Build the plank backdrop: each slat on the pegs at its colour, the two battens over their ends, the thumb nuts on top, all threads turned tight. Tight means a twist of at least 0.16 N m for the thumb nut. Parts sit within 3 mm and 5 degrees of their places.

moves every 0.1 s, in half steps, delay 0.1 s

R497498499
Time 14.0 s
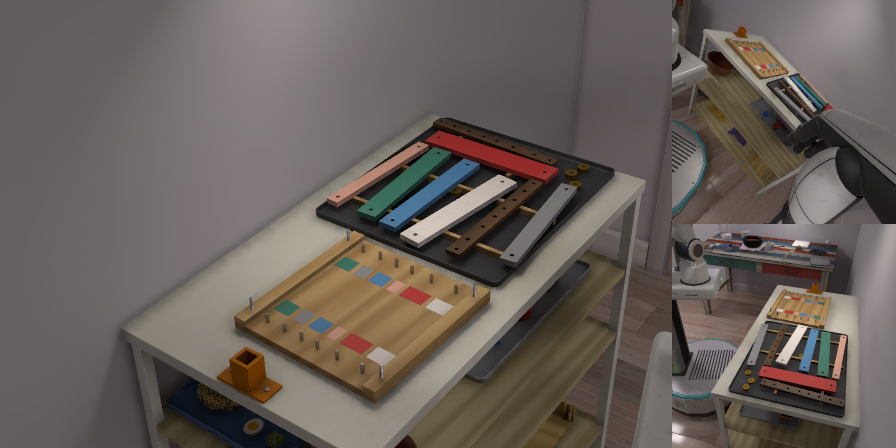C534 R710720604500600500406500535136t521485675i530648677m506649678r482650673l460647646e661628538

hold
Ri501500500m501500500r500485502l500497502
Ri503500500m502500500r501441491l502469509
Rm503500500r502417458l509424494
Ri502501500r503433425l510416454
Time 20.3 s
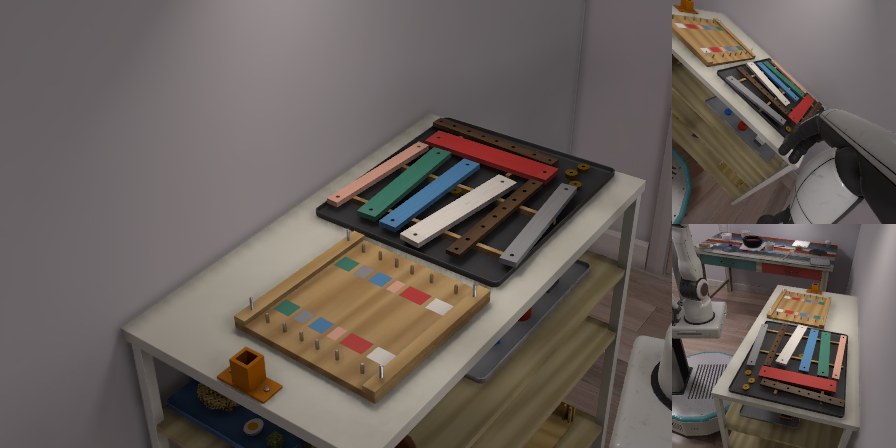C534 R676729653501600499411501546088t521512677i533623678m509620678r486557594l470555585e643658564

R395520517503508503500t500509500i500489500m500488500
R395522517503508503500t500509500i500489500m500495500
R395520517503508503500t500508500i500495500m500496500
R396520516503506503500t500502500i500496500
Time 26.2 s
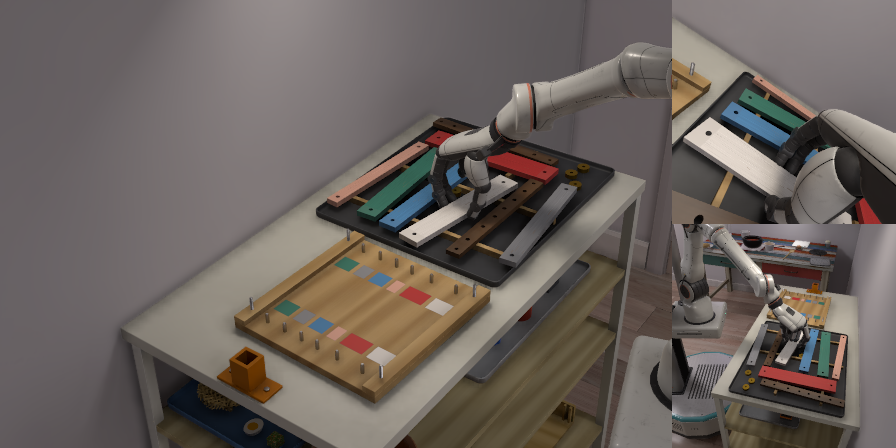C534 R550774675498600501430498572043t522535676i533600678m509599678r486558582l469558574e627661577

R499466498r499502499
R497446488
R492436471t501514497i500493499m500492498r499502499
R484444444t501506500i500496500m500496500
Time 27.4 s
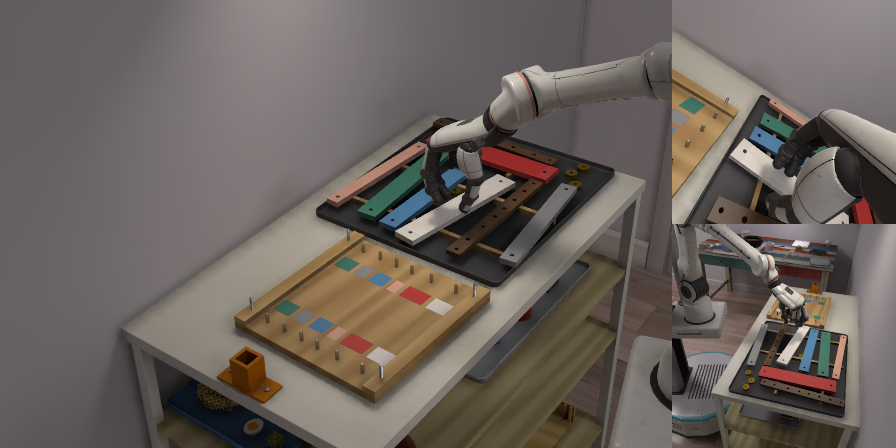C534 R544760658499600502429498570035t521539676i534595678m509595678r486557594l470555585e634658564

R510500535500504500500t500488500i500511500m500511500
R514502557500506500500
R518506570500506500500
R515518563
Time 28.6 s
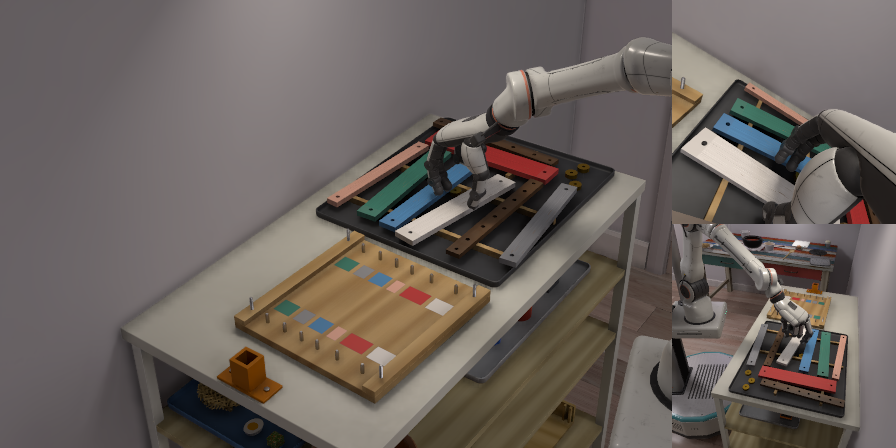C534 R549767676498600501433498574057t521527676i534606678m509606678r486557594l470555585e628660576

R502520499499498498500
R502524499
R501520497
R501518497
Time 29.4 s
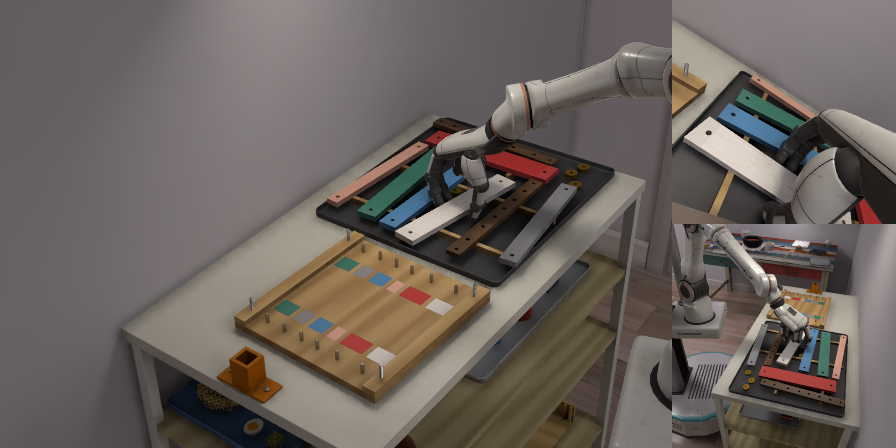C534 R549774676499600501432499574057t521527676i534606678m509606678r486557594l470555585e626661578

hold
Rt501506500i500494500m500495500
Ri500489500m500489500
Rt500506500i500495500
Rt500504500i499495500m500495500
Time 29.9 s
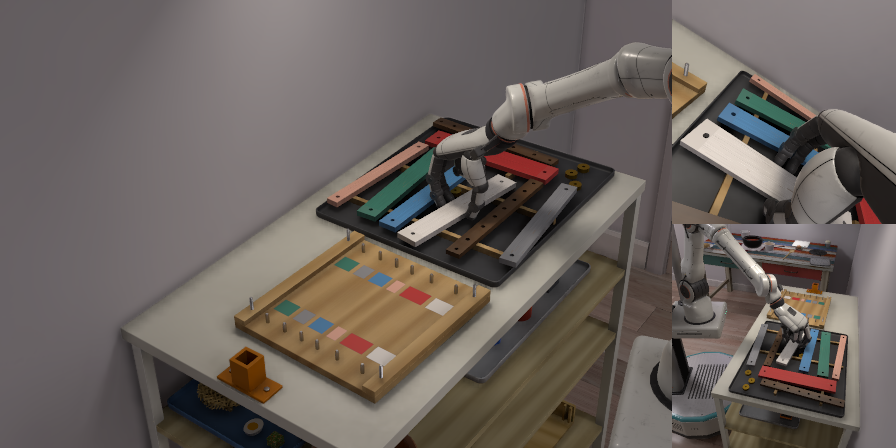C534 R549774676499600501432499574046t521531677i534598678m509598678r486557594l470555585e626661578

Ri499498499m500501499
R500498500t501509498i499495499m500498498r500500497l501501497
Rt501515497i499493498m500495498r500500496l501501496
Rm500494498r500500496
Rt501515497i499491498m500492498r500500496l501501496
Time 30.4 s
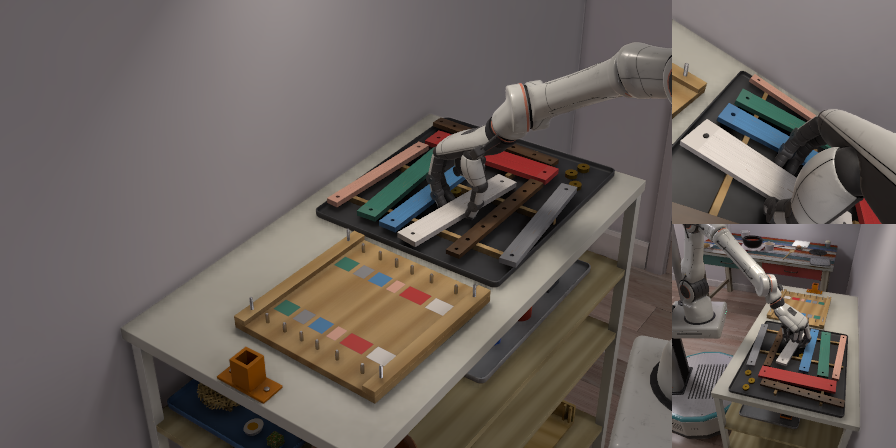C534 R549774676499600501432499574044t521533676i534598678m509598677r486557591l470556582e626661578

Rr500500496
Rr500501496l501501497
Rm500493498r500501496l500501497
hold
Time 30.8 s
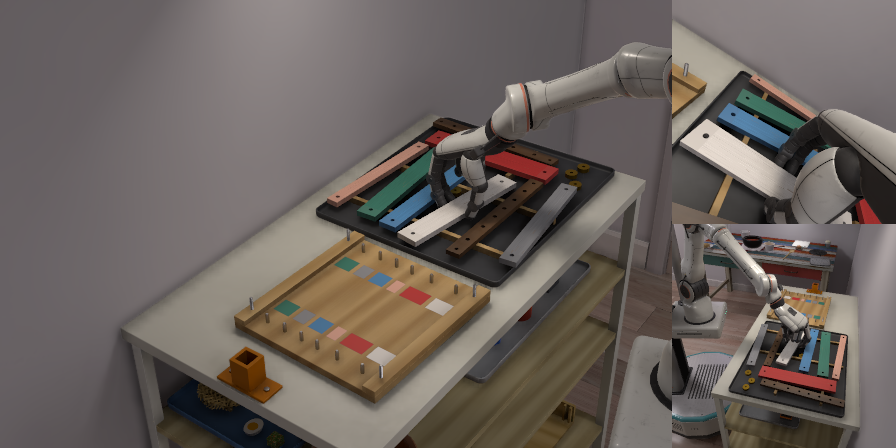C534 R549774676499600501432499574043t521533676i534597678m509597677r486558586l470557578e626661578

Rr500501496l500501497
R501486497
R501464497r500501497l500501497
R497444488
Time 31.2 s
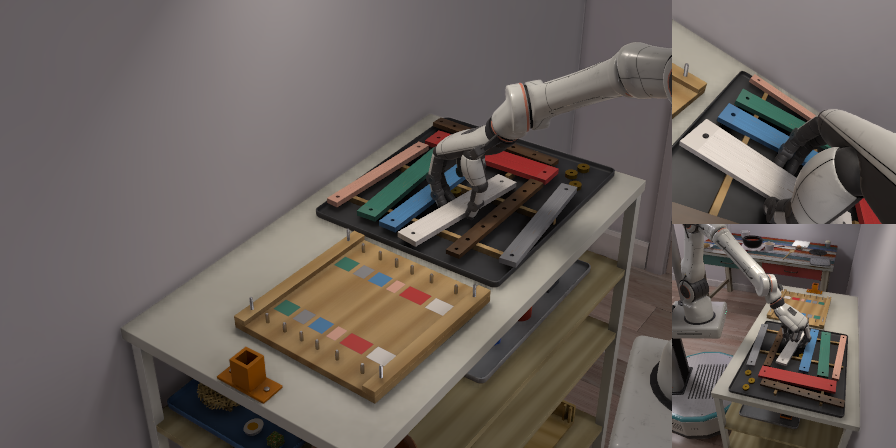C534 R549774676499600501432499574043t521533676i534597678m509597677r486559582l470558574e626661578

R492436469r499502498l500501499
R486446443500498500500
R478466418500496500500
R471486404500494500500
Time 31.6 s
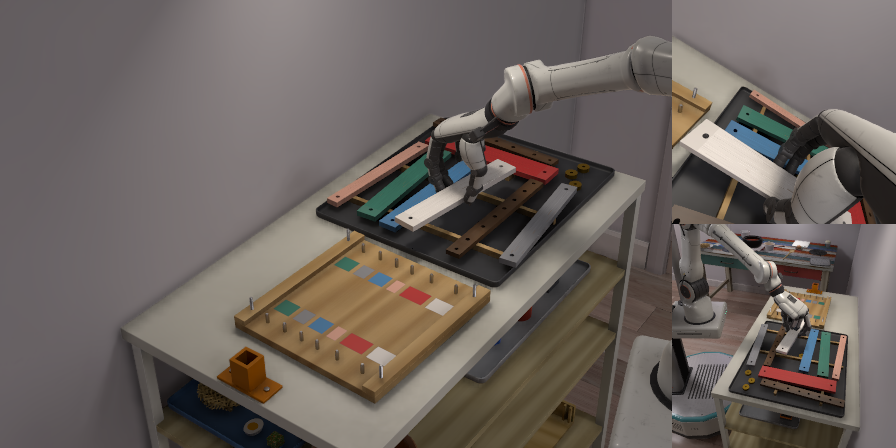C534 R547761669499600502432498573043t521533676i534597678m509597677r486560580l469560572e631659570

R469496398500494500500
R468500394
R470500394498496501500
R468500394498494501500
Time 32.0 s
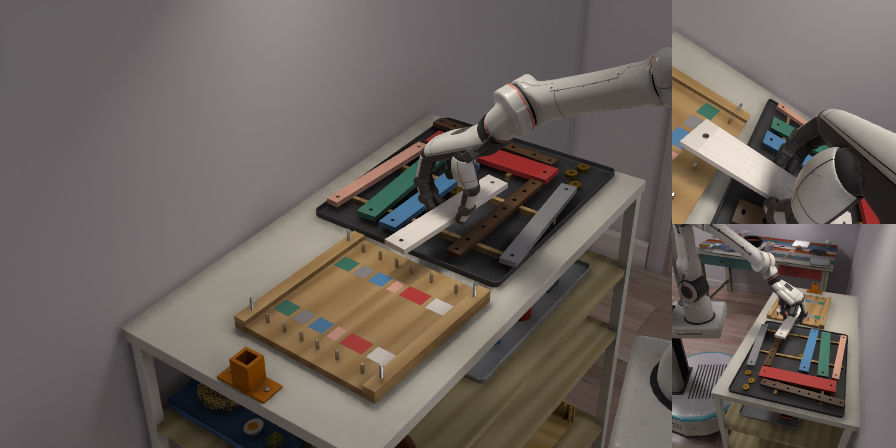C534 R540760648499600503430497571043t521533676i534597678m509597677r485561580l469560572e638658559

R468500394497494499500
R468500396497496499500
R468500396498496501500
R468500396498494501500
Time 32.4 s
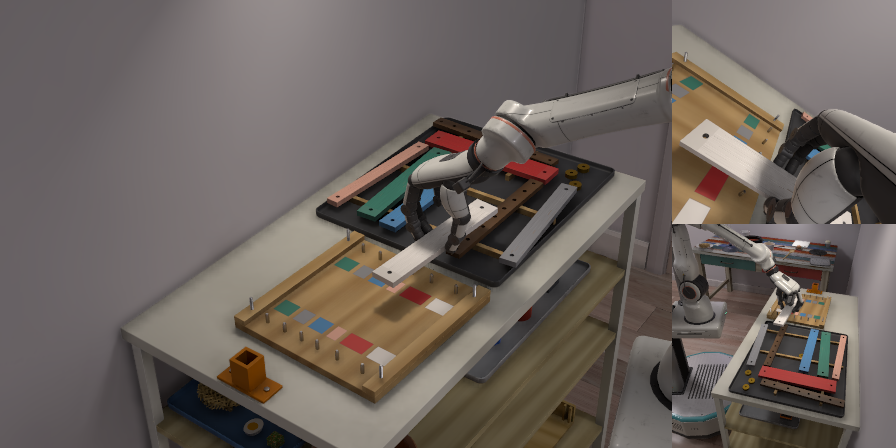C534 R533760624499600503427497569043t521533676i534597678m509597677r485561580l469560572e645658555

R468500394496494502500
R469500398496494502500
R471504408497494499500
R475506424497496499500
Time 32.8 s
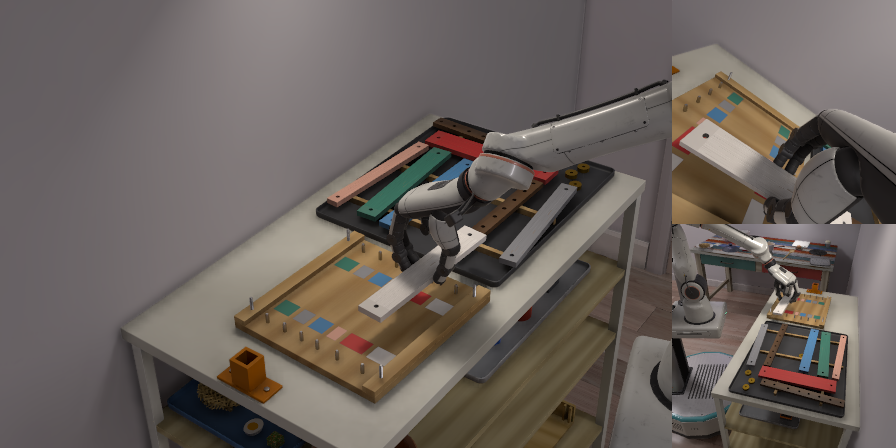C534 R526759601497600503425496566043t521533676i534597678m509597677r485561580l469560572e649658556

R482506440496496502500
R488512455
R491520467
R494528479
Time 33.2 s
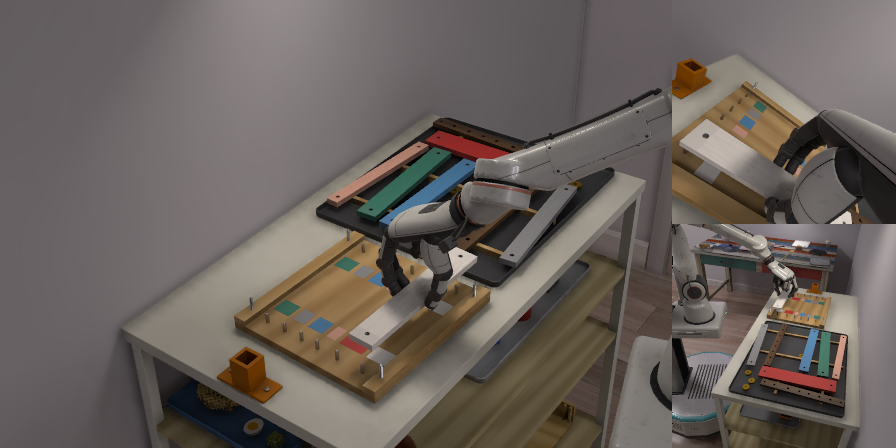C534 R522761587497600503423496564043t521533676i534597678m509597677r485561580l469560572e648658558

R496530491i500493499
R499522498
R501510502
R503502501500500500500
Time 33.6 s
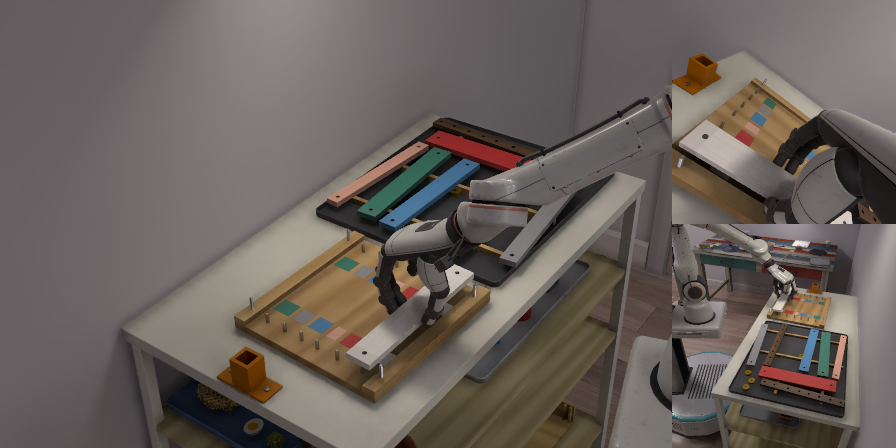C534 R521767584497600502423497564043t521533676i534597678m509598677r485561580l469560572e644658558

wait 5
R501498502
hold
hold
hold
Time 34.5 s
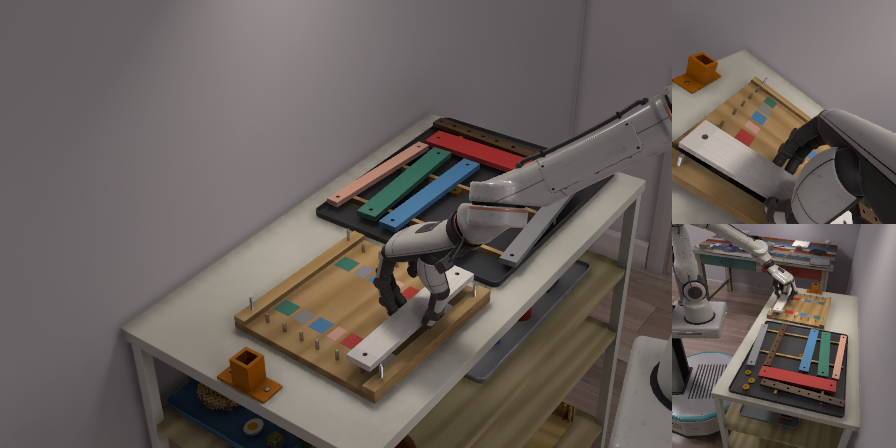C534 R521768585497600502423497564043t521533676i534597678m509598677r485561580l469560572e644658558

R498504501498502501500
R496508500498504501500
R497510499
R500510500
R503510501
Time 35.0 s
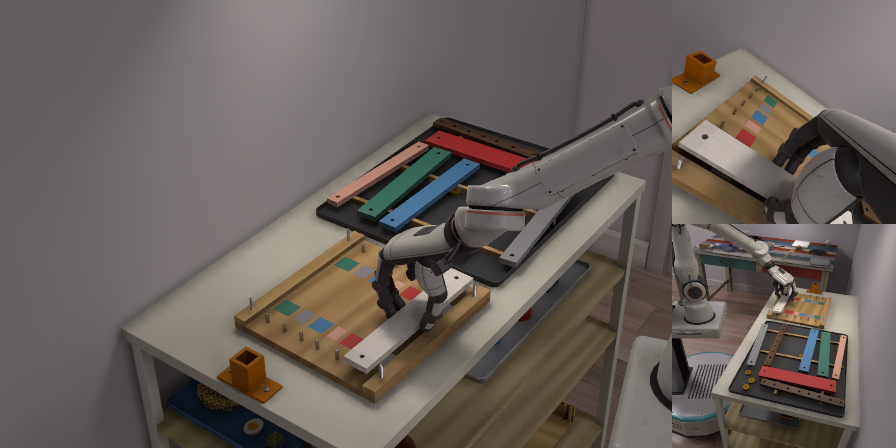C534 R520769584497600501424497565043t521533676i534597678m509598677r485561580l469560572e642658558

R503508501
hold
hold
Rt503515497m499493498
hold
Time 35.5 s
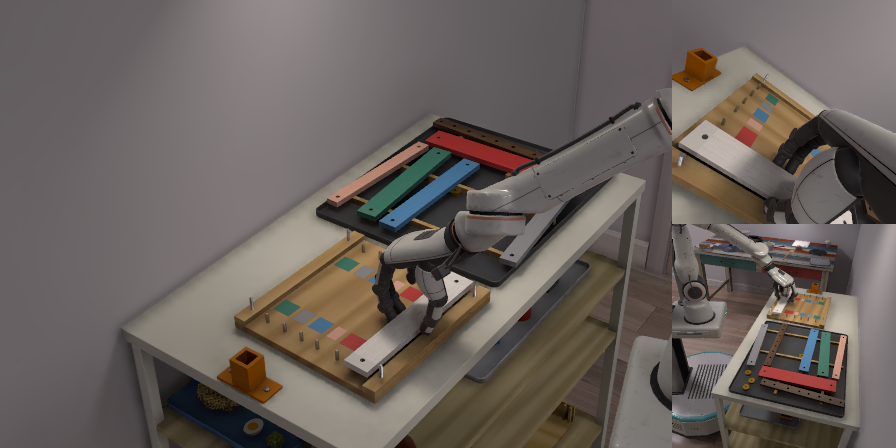C534 R520771584497600501424497565043t521533676i534597678m509598678r485561580l469560572e641658558

Rt502511498i499494499m499495499
R500500500t500504500i500498500m500498500
Rt500499500i500501500m501500500
Rt500499500m501501500
Rt500498500i500502500m500502500
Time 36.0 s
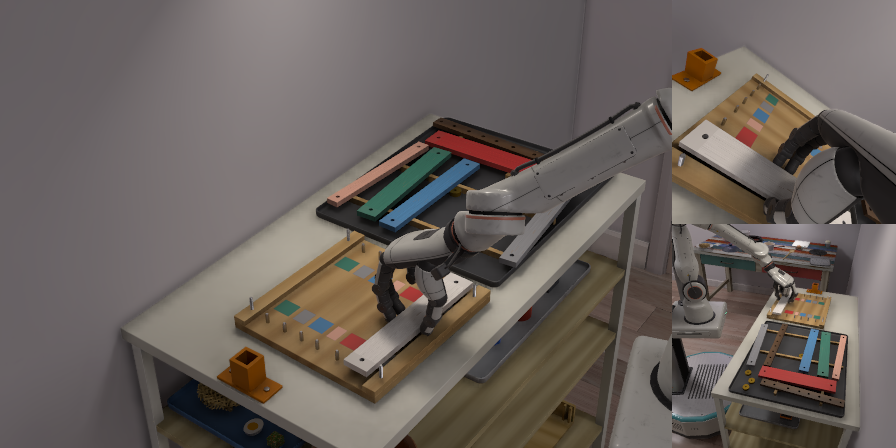C534 R520771584497600501424497565045t521532677i535598679m509599678r485561580l469560572e641658558

Rt500497500i500502500m500502499
Rt500494500i500507500m500505500r500499502l500499502
Rt500493500m500505500r501496504l500500504
Rt500494500i499504499r500498508l500498505
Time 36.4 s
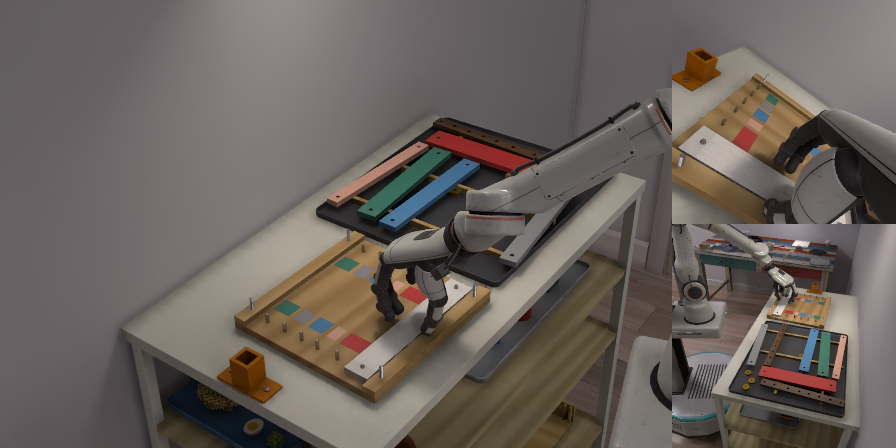C534 R520771584497600501424497565053t521529676i535604679m510603678r486560581l468559573e641658558

Rt500495500r500499506l501497508
Rr500500504
Rr500500503l501500502
Rr500500503l501500502
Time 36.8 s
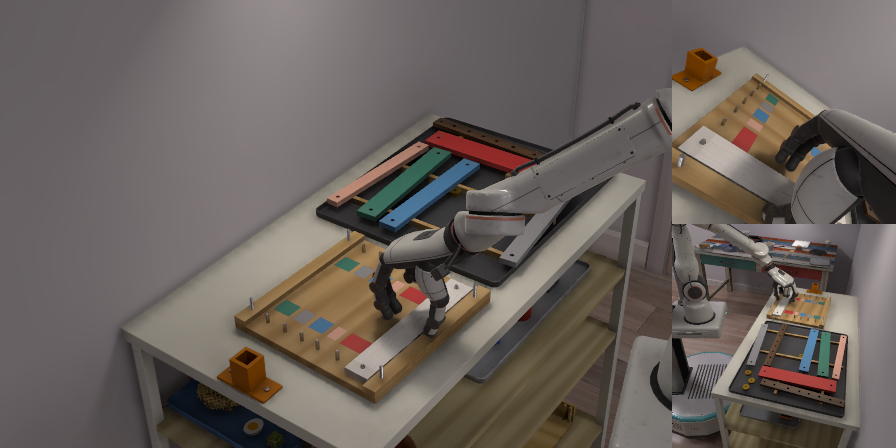C534 R520771584497600501424497565059t521525676i534606678m510605678r486557588l469556581e641658558

Rt500499501r500500503
Rr500500503
R501498502t500502500i500498500m499497500r500500503l500499502
R503480501500500500500t500506500i500496500m499496500
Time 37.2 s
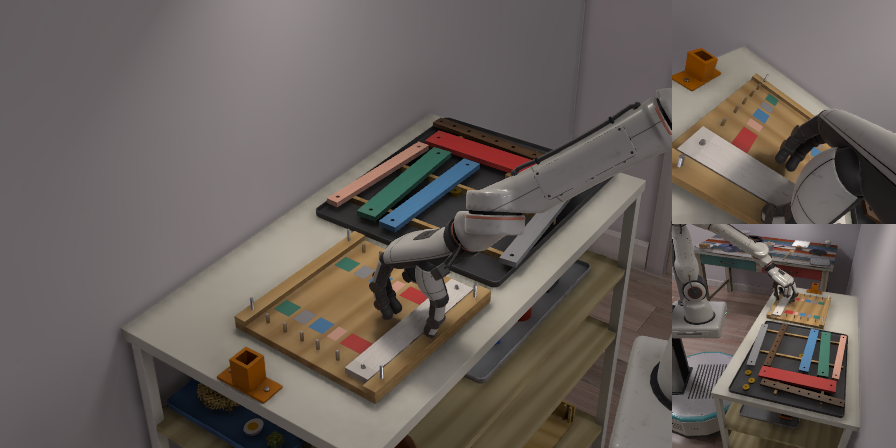C534 R520771584497600501424497565060t521525677i534606678m509605678r486557592l470556583e641658558

R502458506m500497500
R504446526t500501500i500501500
R509450553t500504499i500499500m500498499r500500499l501500499
R515468580t500502500m499500500r500499500l501500500
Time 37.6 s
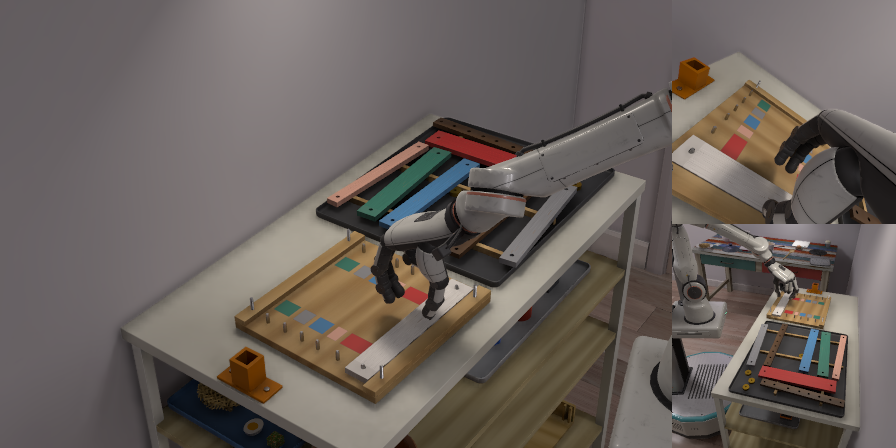C534 R521762588497600501424497565052t521529677i534603678m509602678r486557594l469555585e645658558

R518486596500498500500t500504500m500498500r500500499l501500499
R519496605t501509498i500496499m500496499r500501496l500501497
R519498609t500499500i500500501m500501500r500500501l500501500
R518498607502500499500i500501501r500500502l500500501
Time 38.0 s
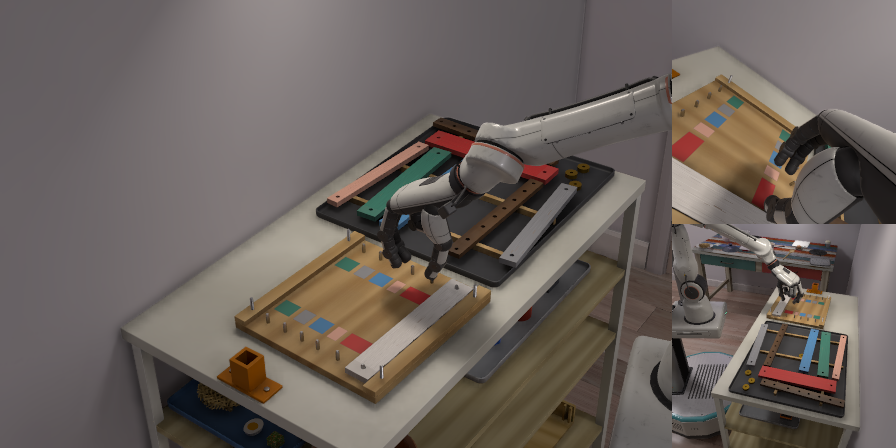C534 R524759610497600500423498564041t522537675i534600677m509598677r486558591l470556583e645658556

R520498606m500503501
R520498606
R520500606
R519500609
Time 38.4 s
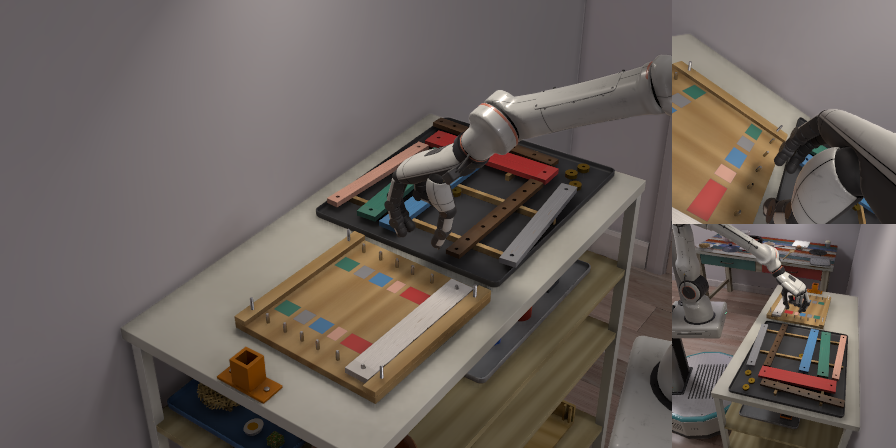C534 R528759633498600500423498564049t521531676i534601678m509602678r486557594l470556584e638658559

R518500607502498499500
R518500607
R520500606
R520498606
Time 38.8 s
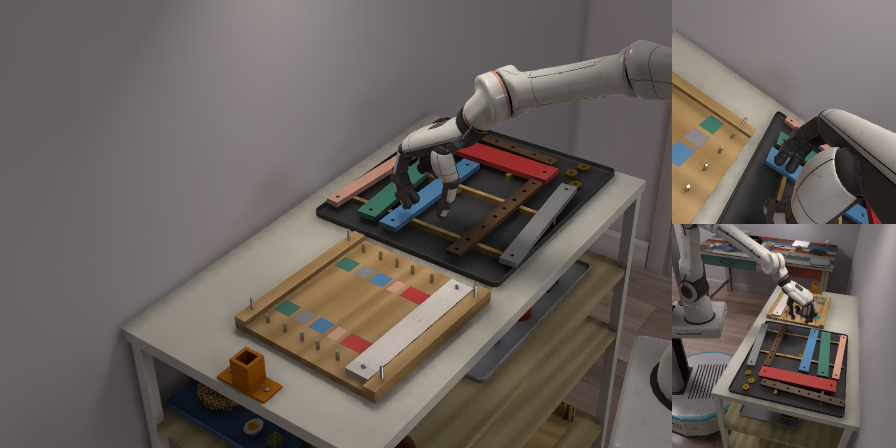C534 R532759657498600500423499563049t521531676i534601678m509602678r486557594l470556584e629659568

R519498605
R517500599
R515506591503500501500
R513516575
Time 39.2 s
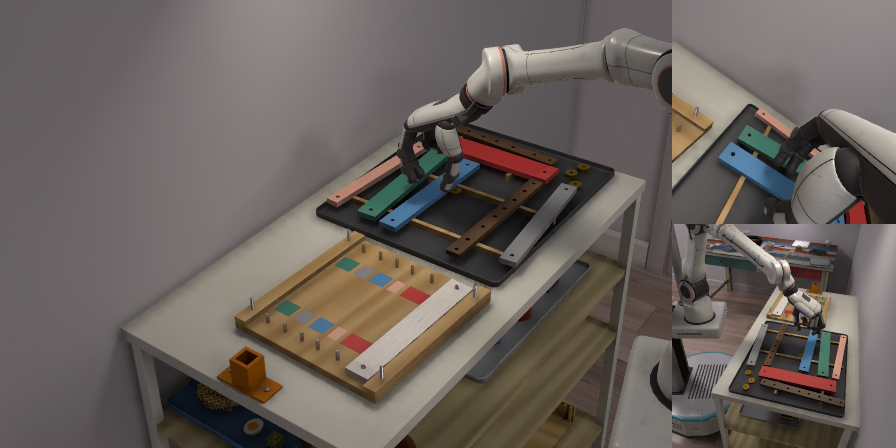C534 R536760680498600500423499563049t521531676i534601678m509602678r486557594l470556584e623662581

R510526556
R505530528
R501532508
R501518497
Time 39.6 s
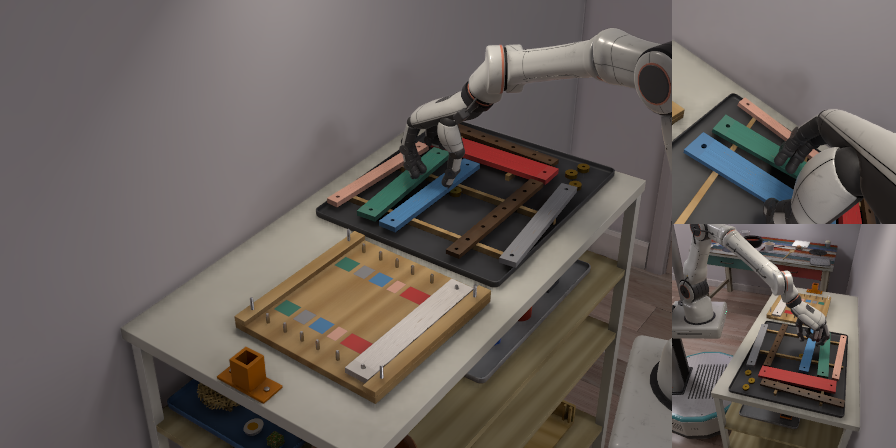C534 R537766691498600500423499563049t521531676i534601678m509602678r486557594l470556584e619666590

R500506496
hold
hold
hold
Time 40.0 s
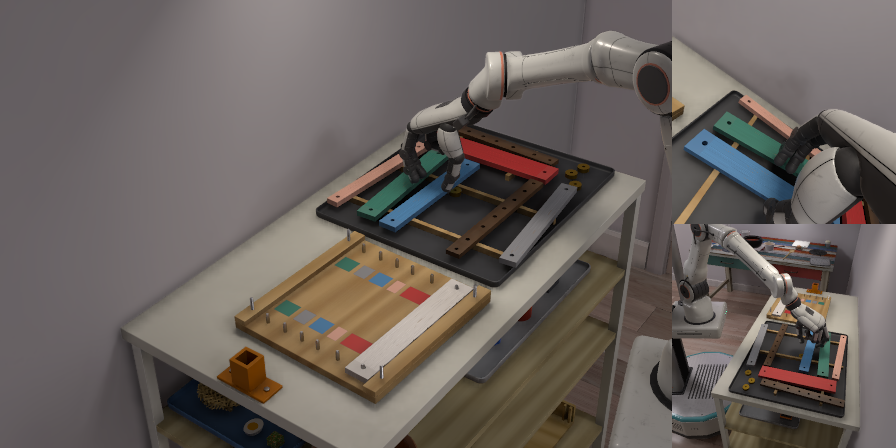C534 R537768691498600501423498563049t521531676i534601678m509602678r486557594l470556584e619666591

hold
R501496497
R500496496
hold
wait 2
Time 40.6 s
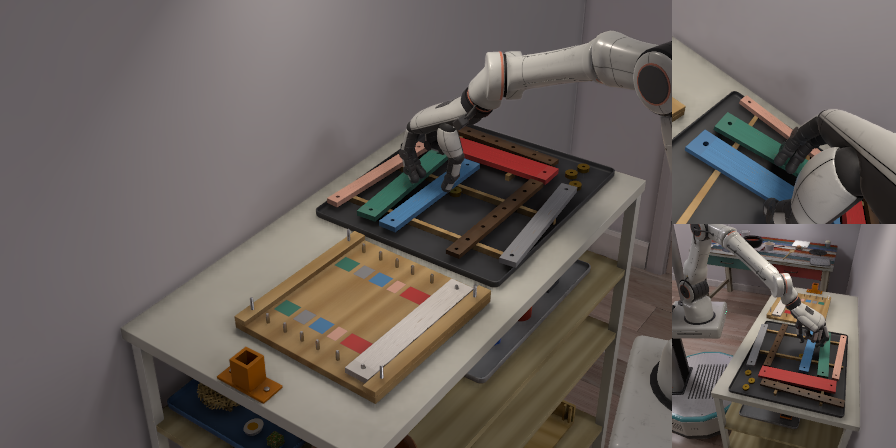C534 R537767690498600501423498563049t521531676i534601678m509602678r486557594l470556584e619666590

R504510498
R506520500502498499500
R506522500
R504518500
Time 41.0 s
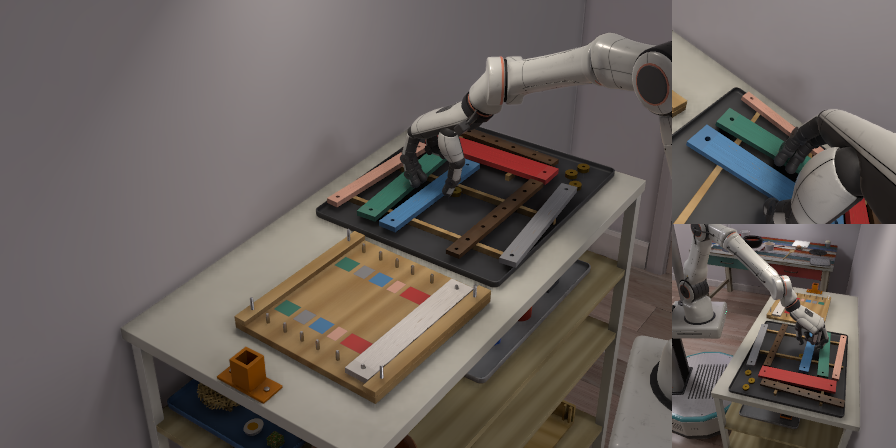C534 R538770690499600501422498563049t521531676i534601678m509602678r486557594l470556584e619666591

R502518499
R502516499
hold
R501500497
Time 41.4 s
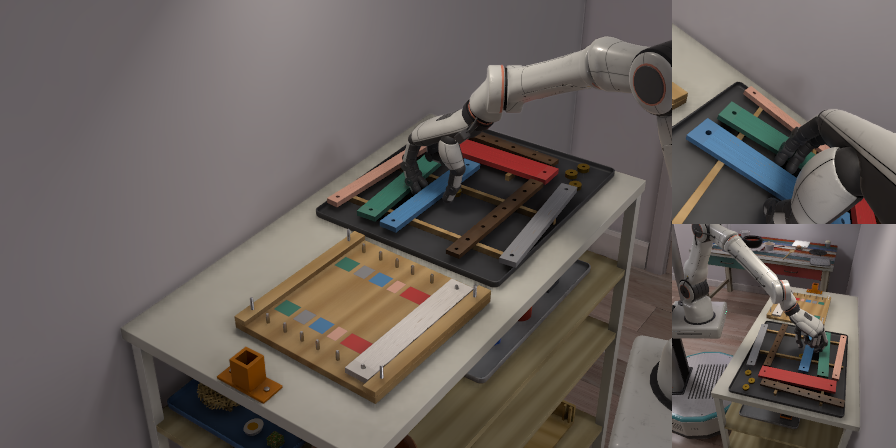C534 R538774691499600501422498563049t521531676i534601678m509602678r486557594l470556584e618667592

hold
hold
Rt500503500i500496500m500497500
Rt500509500i500494500m500492500
Rt500510500i500494500m500490500
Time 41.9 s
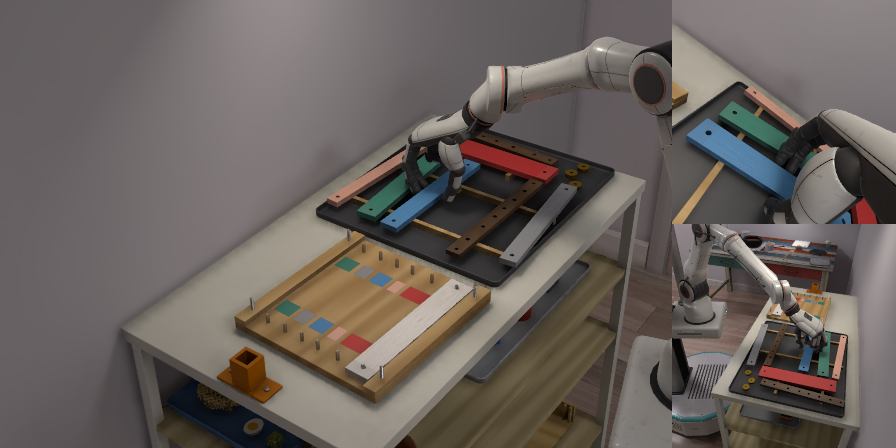C534 R538774690499600502422498563042t521535677i534598678m509598678r486557594l470556584e618667592

Rt500504500i500494500m500495500
Ri500498499m500499499
Rt500508498i499496499m500497498r500500497l500500498
Rt501514496i499495498m500494497r500500496l501500496
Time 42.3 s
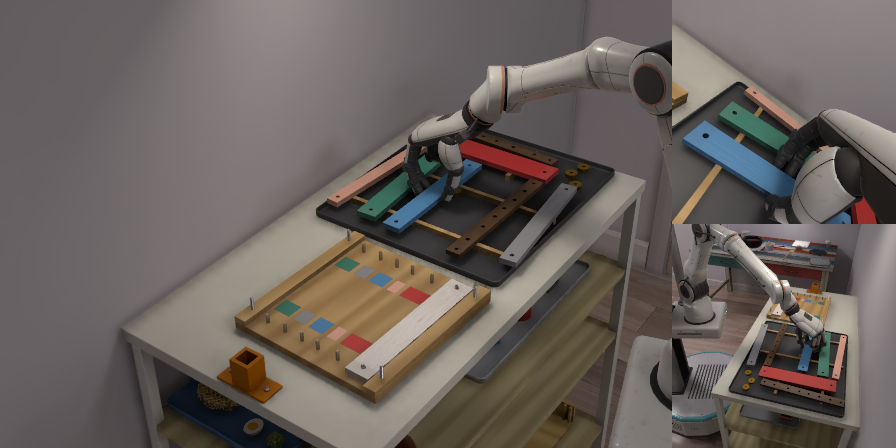C534 R538774690499600502422498563037t521537677i534595678m509595678r486557594l470556584e618667592

Rt501515496i499493498r500500496l501501496
Rt501515496i499492498m500492497r500500496l501501496
Rm500492498r500500496l501501497
Rt501514497r500501496l501501497
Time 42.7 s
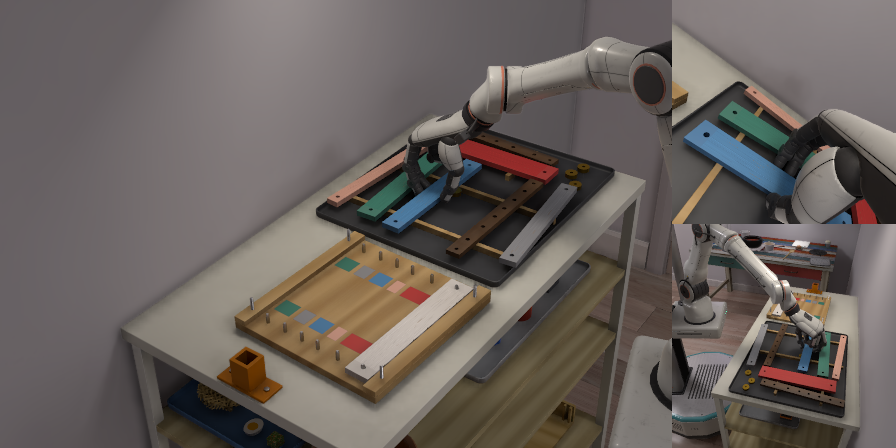C534 R538774690499600502422498563035t521538676i533595678m509595678r486557588l470557579e618667592

Rr500501496l500501497
hold
Rr499501496l500501497
R502494499
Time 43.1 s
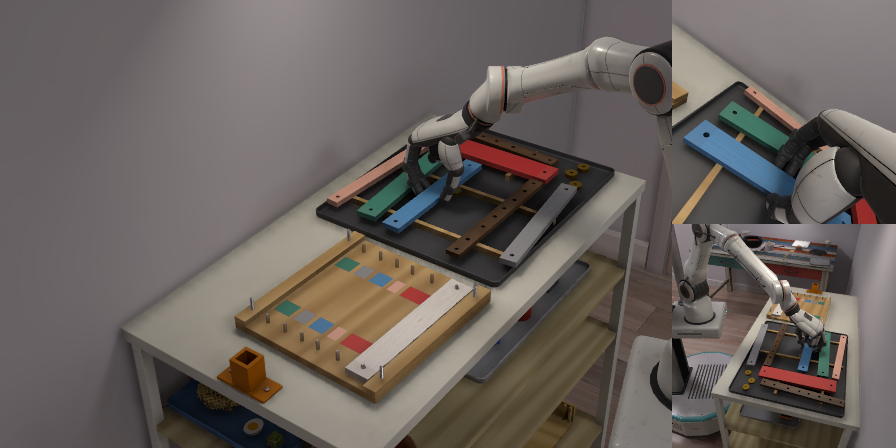C534 R538774690499600502422498563035t521538676i533594678m509595678r486558584l470558575e618667592

R502476499
R500454496r500502498l500501498
R492438480
R482436460
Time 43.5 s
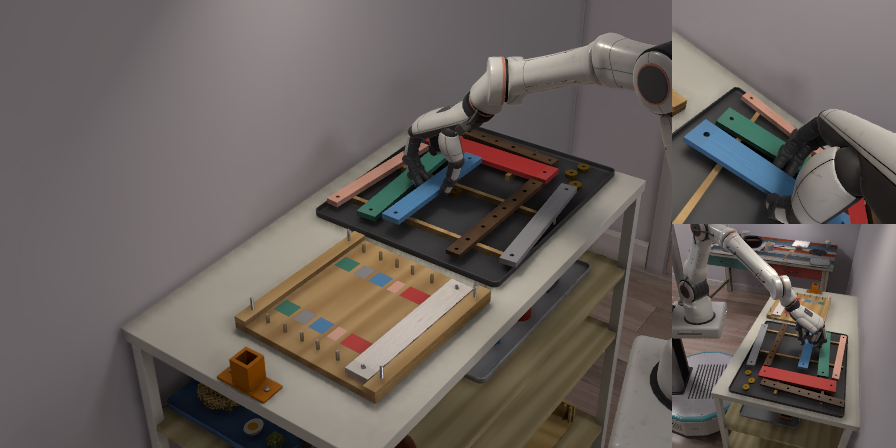C534 R537766689498600502422498563035t521538676i533594678m509595678r486560580l469559572e619665589

R469454435
R459476415
R453492407499502498500
R453496405
